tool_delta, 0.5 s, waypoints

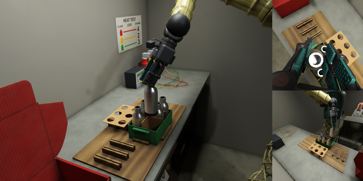R 33 255 714, -52 85 -11, -21 0 98, 30. Camera 555, -2 39 92, 100 6 0

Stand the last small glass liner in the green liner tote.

R459500567500500500491
